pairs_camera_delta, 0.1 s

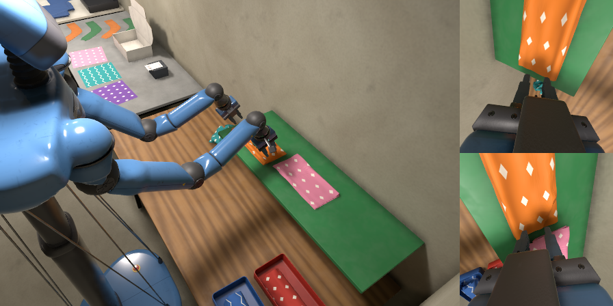R 171 -12 1396, 33 49 81, 78 -62 6, 34. L 32 -161 1509, 42 40 81, -73 68 5, 28. Base. Camera 1348, 2 -70 -72

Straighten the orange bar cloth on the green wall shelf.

R: position x=-16 y=+5 z=-1 rotation rx=-2.9 ry=-3.4 rz=+3.2 grip=+1 | L: position x=-2 y=+7 z=+7 rotation rx=-4.0 ry=-4.6 rz=+4.4 grip=+7 | base forward=+0 left=+0 turn_left=+0.0
